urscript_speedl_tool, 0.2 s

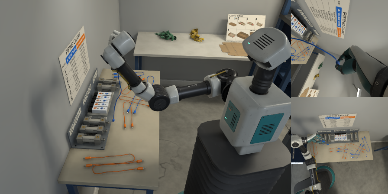R -91 458 979, 41 46 79, -89 0 46, 0, tips 16 39 124, 16 61 125, 7 45 63, -10 43 56, -22 41 51. Base. Camera 1864, 1 61 79, 100 -2 0

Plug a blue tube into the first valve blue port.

speedl(in_tool([0.000, 0.000, 0.000, 0.00, 0.00, 0.00]), a=5)
rq_move(255)
set_thumb([0.000, 0.000, 0.000])
set_index([0.000, 0.000, 0.000])
set_middle([0.000, 0.000, 0.000])
set_ring([0.000, 0.000, 0.000])
set_little([0.000, 0.000, 0.000])
set_base([0.000, 0.000, 0.00])
